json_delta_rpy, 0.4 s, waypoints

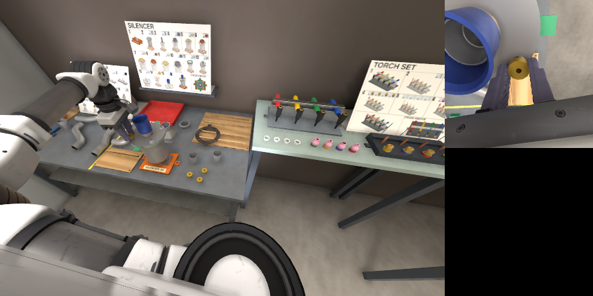R 587 446 210, 0 0 -100, -99 -17 0, 24. Base. Head 11 49. Camera 247 16 610, 65 13 -75, 20 -98 0

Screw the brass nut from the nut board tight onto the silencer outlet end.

{"arm": {"position": {"x": 0.3, "y": -0.2, "z": -0.1}, "rotation": {"roll": -0.2, "pitch": 0.4, "yaw": -54.7}, "grip": 0.00}, "base": {"forward": -0.1, "left": 0.0, "turn_left": 0.0}, "head": {"pan": -0.1, "tilt": 0.0}}
